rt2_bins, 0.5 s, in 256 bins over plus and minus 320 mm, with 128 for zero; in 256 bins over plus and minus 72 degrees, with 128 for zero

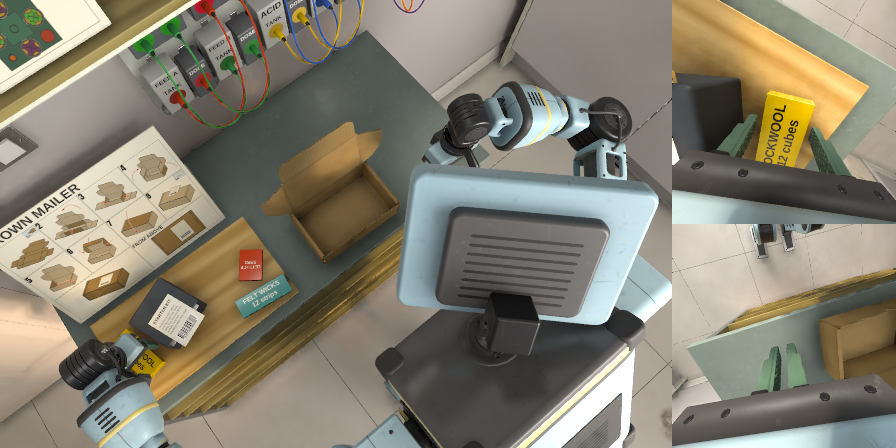R 455 -214 116, 0 18 -98, 4 98 18, 10. L 549 572 26, 2 -8 -100, -23 97 -8, 72. Base. Camera 219 204 1165, 26 -15 -95, -61 -79 -4

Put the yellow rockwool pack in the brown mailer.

0 128 128 128 128 128 128 232 128 127 128 128 128 128 141 128 128 128
